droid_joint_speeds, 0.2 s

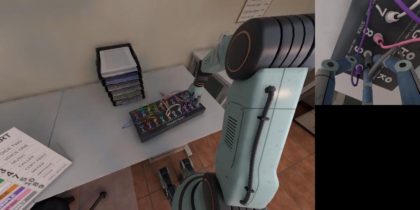R joints 25 19 104 7 47 -35, 416 -197 843, 0 0 -100, 99 10 1, 25, tips 0 -21 147, 17 10 147, -18 11 147. Torso joints 150. Base. Camera 54 184 1394, 58 -21 -79, -34 -94 0

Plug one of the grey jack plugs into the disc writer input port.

[-0.02, -0.02, -0.05, -0.02, 0.09, 0.04, 0.90, 0.000, 0.030, 0.000, -0.028, -0.015, -0.001, 0.021, -0.015, 0.000, 0.000, 0.000, 0.000, 0.00]
